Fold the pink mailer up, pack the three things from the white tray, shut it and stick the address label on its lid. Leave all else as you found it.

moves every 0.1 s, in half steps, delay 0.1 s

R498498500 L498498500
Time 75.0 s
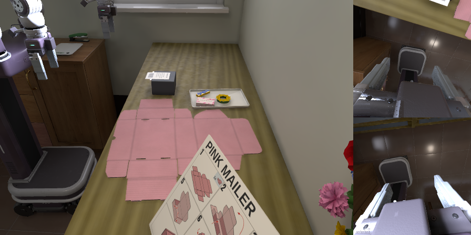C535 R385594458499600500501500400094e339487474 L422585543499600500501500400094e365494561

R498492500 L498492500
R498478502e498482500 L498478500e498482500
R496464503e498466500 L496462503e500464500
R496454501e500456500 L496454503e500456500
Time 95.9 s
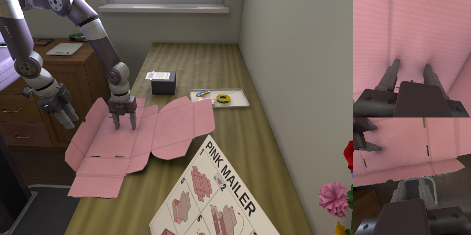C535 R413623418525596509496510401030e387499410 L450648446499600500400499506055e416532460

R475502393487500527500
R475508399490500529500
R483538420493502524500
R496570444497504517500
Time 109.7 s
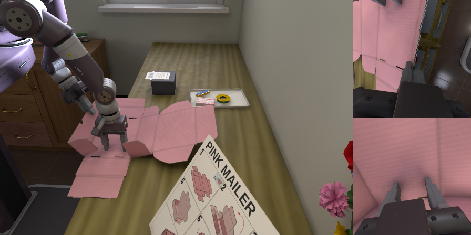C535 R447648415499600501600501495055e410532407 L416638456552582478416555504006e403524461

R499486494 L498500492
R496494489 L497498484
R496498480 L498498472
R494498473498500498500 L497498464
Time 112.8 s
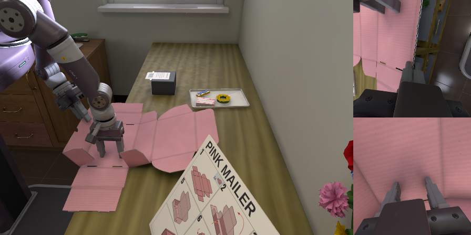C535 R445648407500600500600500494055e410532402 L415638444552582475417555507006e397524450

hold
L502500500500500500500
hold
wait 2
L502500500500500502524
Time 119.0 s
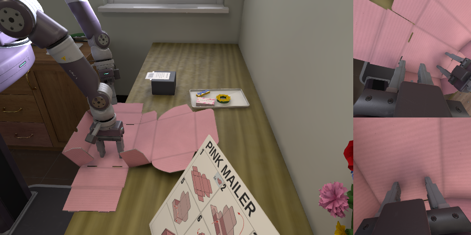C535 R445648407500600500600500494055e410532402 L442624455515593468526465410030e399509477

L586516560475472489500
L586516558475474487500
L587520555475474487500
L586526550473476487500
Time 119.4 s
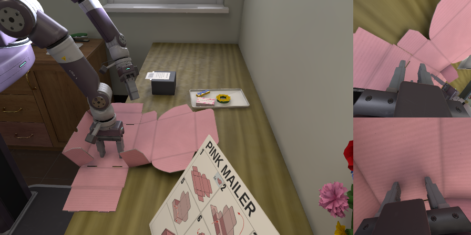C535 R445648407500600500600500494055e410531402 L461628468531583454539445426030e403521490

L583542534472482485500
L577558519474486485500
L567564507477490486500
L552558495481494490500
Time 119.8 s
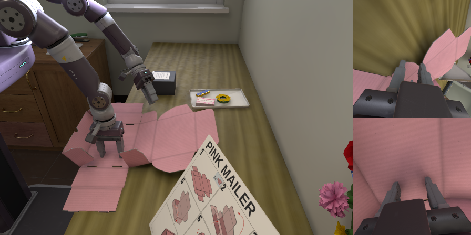C535 R445648407500600500600500494055e410531402 L479637474545569443541428444030e409541499

L527536482489496494500
L504516471
L497506464
L495500464502500500500
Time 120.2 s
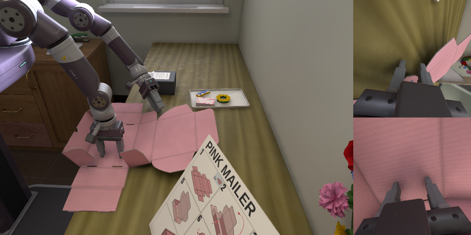C535 R445648407500600500600500494055e410531402 L483643470548563439539422451030e412555499

L488484472508506498500
L480468472513512495500
L471458459516514497500
L468454454516512499500
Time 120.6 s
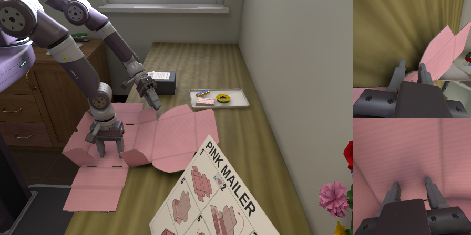C535 R445648407500600499600500494055e410531402 L481639467548565442535425445030e410548495

L469460451520512500500
L473472450525514503500
L479486449527516504500
L484496450527516504500
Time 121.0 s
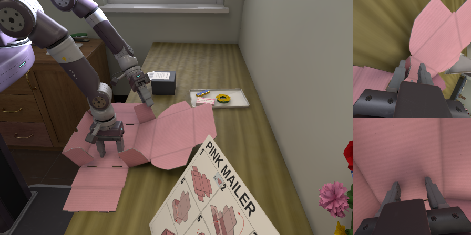C535 R445648407500600500600500494055e410532402 L474630456542575450528436428030e406534487

L487502449527516504500
L494506450527516503500
L497514447527520503500
L501522447527522501500
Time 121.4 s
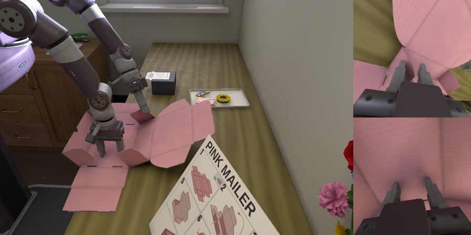C535 R445648407500600500600500494055e410531402 L471631445535586462519454413030e407528477

L506534452524522499500
L508542458521522502500
L508548470521524504500
L510546481519524502500
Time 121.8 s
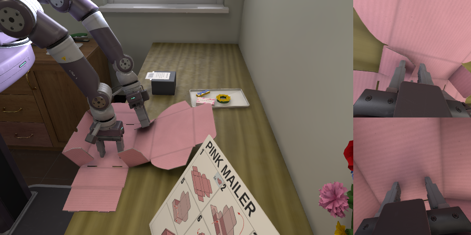C535 R445648407500600500600500494055e410531402 L472639435529592473503471404030e414531466

L509528492513514501500
L504504497
L500466502
L498432509
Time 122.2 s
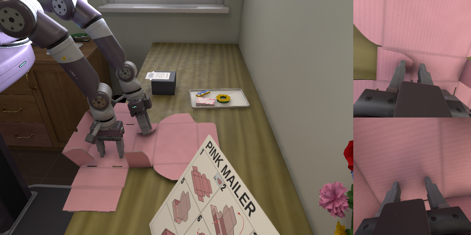C535 R445648407500600500600500494055e410531402 L473642434525594478495479402030e417536462

L496416511
L496420511
L499452506
L502482502
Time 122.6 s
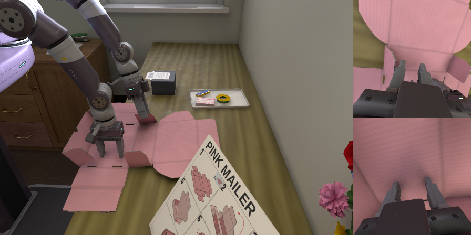C535 R445648407500600500600500494055e410532402 L472627436526594478495478402030e414522464

hold
hold
hold
hold
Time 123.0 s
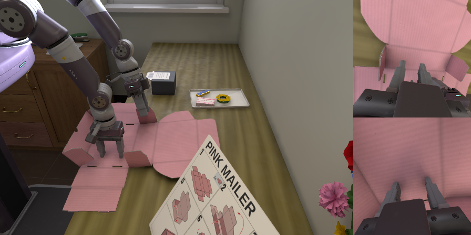C535 R445648407500600500600500494055e410531402 L472625436526594478495478402030e413520464

hold
hold
L508500511511530494470
L515500521522558487500
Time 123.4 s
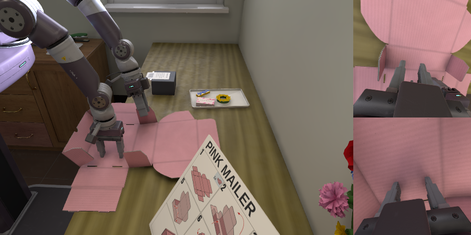C535 R445648407500600500600500494055e410531402 L472625436525594478492479402030e413520464

L517500525528568486500
L519500525528568486500
L519498525526568488500
L517498523526566488500
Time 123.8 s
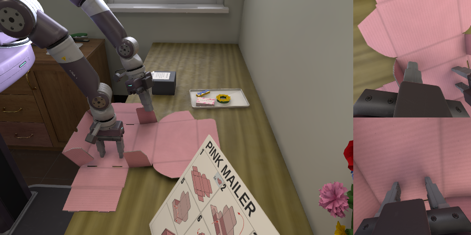C535 R445648407500600500600500494055e410531402 L476625442525595483443501418000e414521466

L517500525527568490500
L517502525527568492500
L519502525527568492500
L519508523525566493500
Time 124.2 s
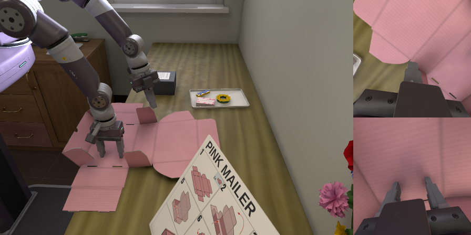C535 R445648407500600500600500494055e410531402 L480624448525596489410519460000e416523468

L518532519521556494500
L517552515518544496500
L504554509510524498500
L486540503
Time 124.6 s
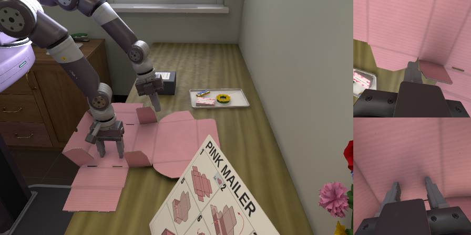C535 R445648407500600500600500494055e410531402 L483632452524597493403524501000e418530469

L471506500500500500500
L463474498
L453468500
L445474499
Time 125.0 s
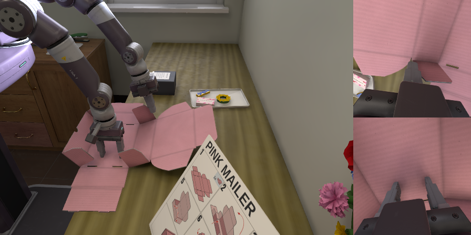C535 R445648407500600500600500494055e410531402 L478632452525596493403526502000e417527468

L441484500
L441492500
L441502500
L445510499498500502500
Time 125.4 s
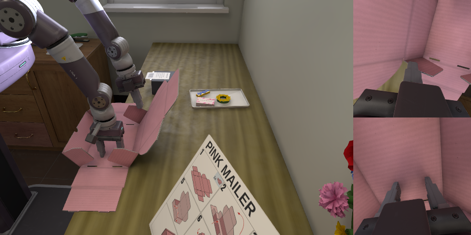C535 R445648407500600500600500494055e410532402 L464627452526596493403526502000e411517468

L454514497
L467514499
L482510500
hold
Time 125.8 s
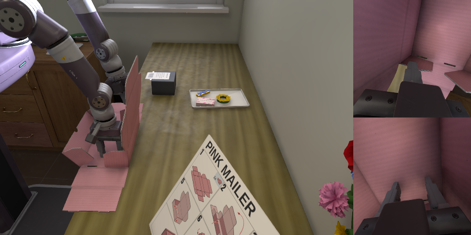C535 R445648407500600500600500494055e410532402 L455629452526596492403526502000e408514467

L500504498
hold
hold
R498520498502504498480
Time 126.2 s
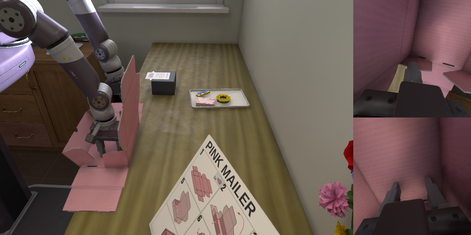C535 R445648407500600500600500494055e410531402 L455629452525596492403525502000e408514467

R498494498502530489500 L500504498
R498462500504558481500
R500432502510568478500 L498504500
R496422499512570479500 L496506501
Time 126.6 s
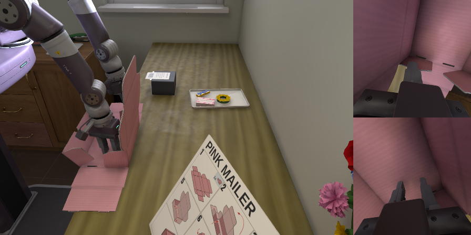C535 R445643407509600501594492466035e408526402 L455629452525597493403525502000e408513467

R492428493514570481500
R490438490515568483500
R479452480517568482500
R469464470519568484500
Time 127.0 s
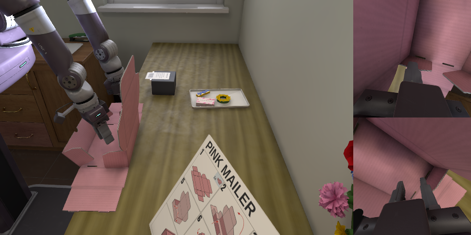C535 R444628405525597503562486422035e399511400 L455630452525597492403525502000e408514467

R463474461521568483500e469472478
R460488457521566483500e479482478
R461516461520558486500
R465548468514546489500
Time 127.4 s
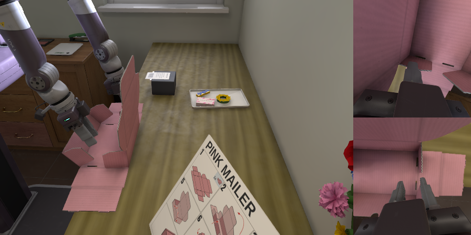C535 R436624397539592502514496401035e392504395 L455630452525597492403525502000e408513467

R474574483507526494500
R483588495
R490578500
R496554501
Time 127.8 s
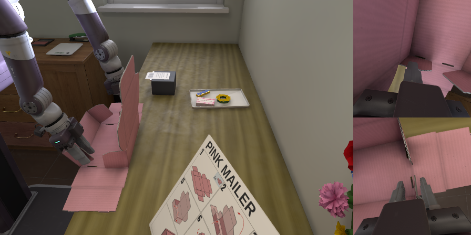C535 R431640393542591499497501400035e397517394 L455630452525597493403525502000e408513467

R511528502
R523508501
R527500501
R531500500
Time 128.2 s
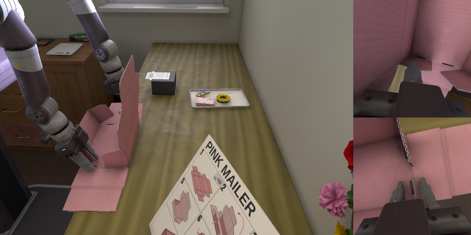C535 R434646393542591499498500400035e400524394 L455630452525597492403525502000e408513467

R531502500
R531504500
R528506498
R526508499
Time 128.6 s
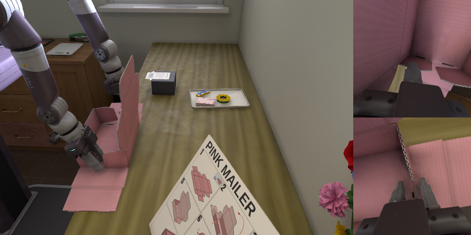C535 R441646393542591499498500400035e402525393 L455630452525597492403525502000e408513467

R515510501500500498500
R504508501
R502508502500500498500
hold
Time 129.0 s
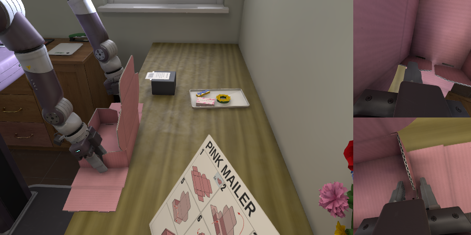C535 R443647393542591499497500400035e403527393 L455630452525597492403525502000e408513467

hold
R502508502500500498465
hold
hold
hold
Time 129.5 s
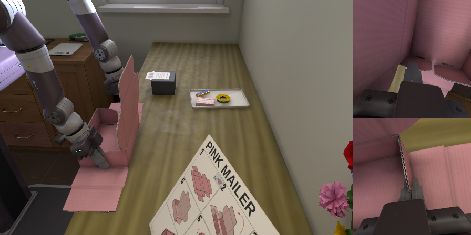C535 R444647393542591499497500400006e403527394 L455630452525597492403525502000e408513467

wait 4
R498510500 L498494500
R498514500 L494474499
L474464512
L442472537
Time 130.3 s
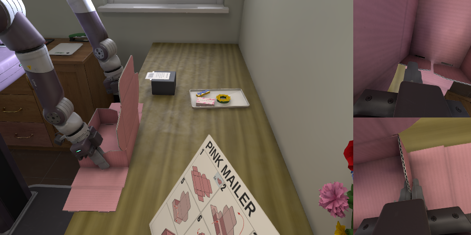C535 R444647393542591499498500400006e403527393 L454627452525597492403525502000e407511467

L441484541
L470494523
hold
hold
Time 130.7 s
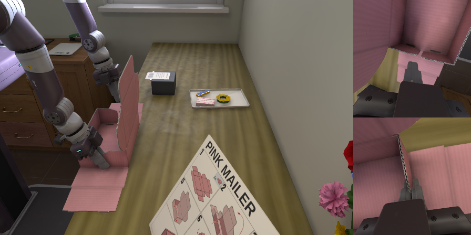C535 R444647393542591499498500400006e404527393 L444623458525596492403525502000e402504471

hold
hold
L500498500
hold
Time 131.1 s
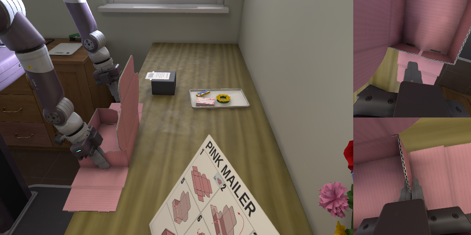C535 R444647393542591499497500400006e403527393 L444623459525597493403525502000e402504471

L498498500
hold
hold
hold
L496502509495490503540e498504511
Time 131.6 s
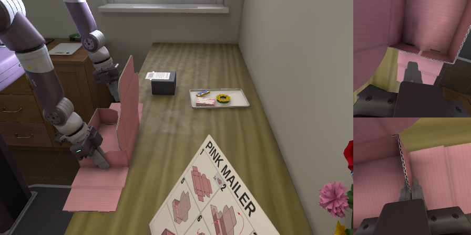C535 R444647393542591499497500400006e403527393 L444623459525597493403525502000e402504471

L493504518489478506540
L492502522487476507540
L490502522489476504540
L489504527487472507540
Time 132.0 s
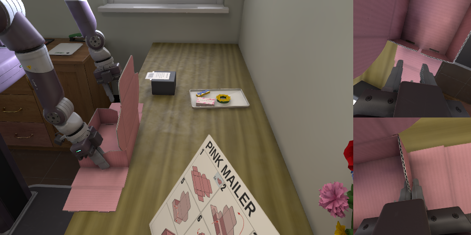C535 R444647393542591499497500400006e403527393 L443624461523597490403522490040e400506475

L485508538480458512517
L482510549475446515500
L480510551473442516500
L480510551473442518500
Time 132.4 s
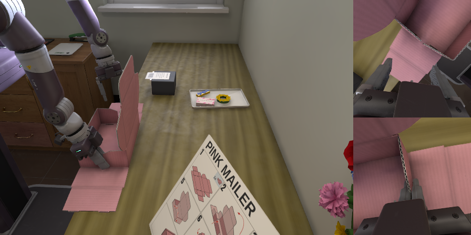C535 R444647393542591499498500400006e403527393 L440625470519596481411509456085e396509483

L480512551473442518500
L480512551473442520500
Re500514502 L480510551475442519500e511508553
L480512549476442521500e509512555
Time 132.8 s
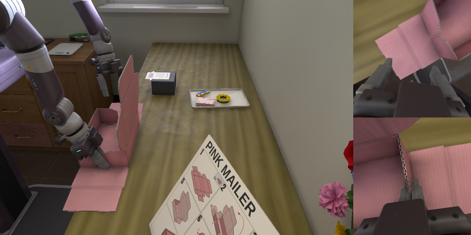C535 R444647393542591499498500400006e403527393 L436628481517594469439485422085e395512495

L480512549474444522500
Re511512502 L480512551474444522500e497510533
L480510551474444522500
L478514552472444522500
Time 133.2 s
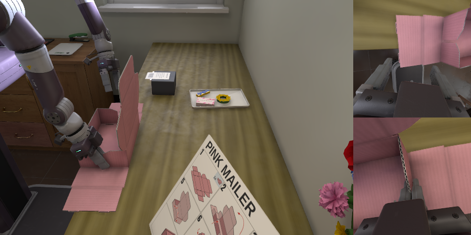C535 R444647393542591499498500400006e403527393 L431630492518589459482462409085e396515507

L478524554472444524500
L478540552476452521500
L480568543484470513500e506566560
Re504514501 L483590528493486506500e514584546
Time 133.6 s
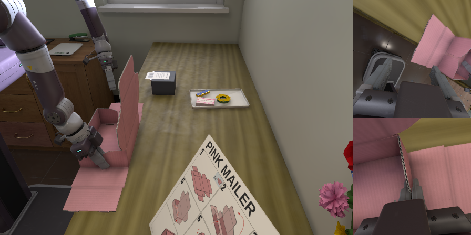C535 R444647393542591499498500400006e404527393 L427636504522583449526444421085e395523522

L488600500500496502500
L493594475
L495574458
L497540456
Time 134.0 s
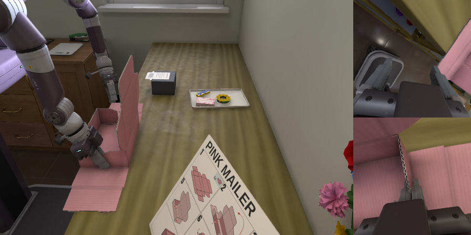C535 R444647393542591499498500400006e404527393 L424656505523582447533442426085e398542527

L501480467
L503434475
L502420469500504500500
L504420460500506500500
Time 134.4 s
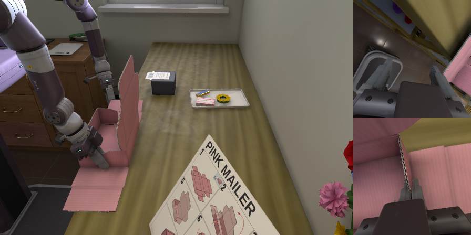C535 R444647393542591499498500400006e404527393 L424655500524582448533443425084e398540522

L507424454502510502500
L507426447502512502500
L508432441500516500500
L510442432498518500500
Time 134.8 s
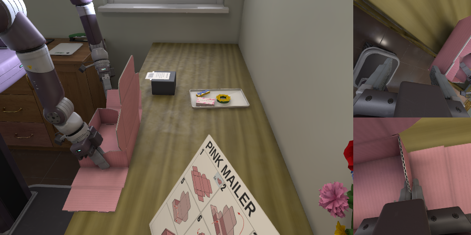C535 R444647393542591498497500400006e404527393 L425640492521582447530443424085e398523514

L511450424498520500500
L510458420500520500500
R498516498 L512466418500520500500
L514476418500518500500
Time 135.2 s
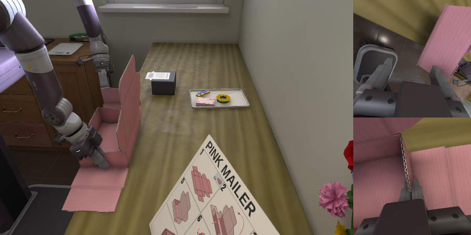C535 R444646393543590500497501400006e404527393 L427627476513583445519444420085e398514502

L510490422506520501500
L512502432516520501500
L513516442525520501500
L513530452533518501500
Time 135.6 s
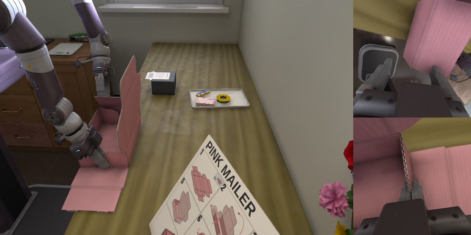C535 R444646393543590499497500400006e404527394 L429624460504586449506449414085e401511489

L510542469541510502500
L509544486543504499500
L511544496540502498500
L513544501536500499500
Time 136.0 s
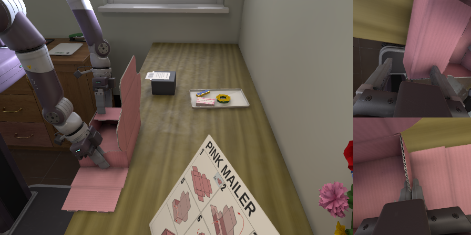C535 R444646393543590499497500400006e404527394 L431632453499597476498476403085e406512473

L527538501527498490500
L545532501514496477500
L557522498501498465500
L563514499492498461500
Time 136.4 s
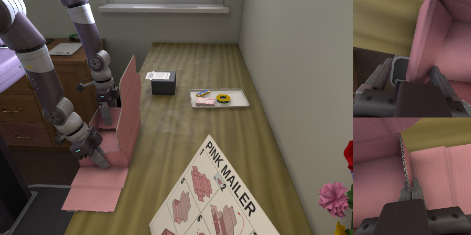C535 R444646393542591499497500400006e404526394 L437640453507600495497495400085e412518464

L566508503490498459500
L566504505490500461500
L556500503502498469500
L529500502519494484500
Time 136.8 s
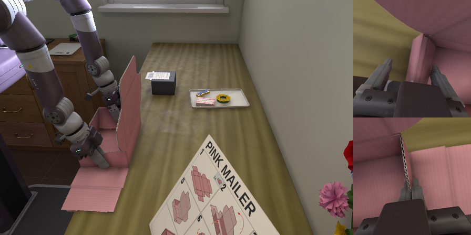C535 R444647393542591498497500400006e404526394 L451643452535593488495489401085e414522465

L510500500522494496500
hold
hold
hold
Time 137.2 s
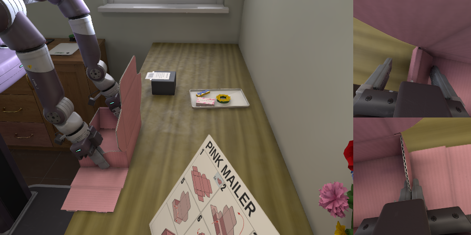C535 R444647393542591498497500400006e404526394 L455643452542591498497500400085e413524460

L498500502502500500460
L498500500502500500460
L500500500500500500460
L502498502500500500461
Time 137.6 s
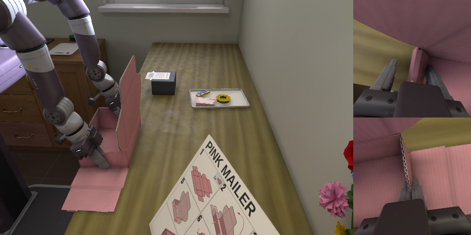C535 R444647393542591499497500400006e404526394 L455643452542591499497500400050e413524460

L503498505
hold
hold
hold
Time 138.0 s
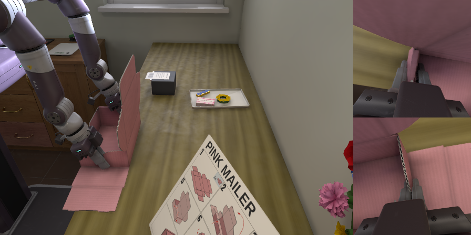C535 R444647393542591499496501400006e404527393 L455642451541591495496497400023e413523461

hold
hold
L511512502509504496500
L516520499509506496500
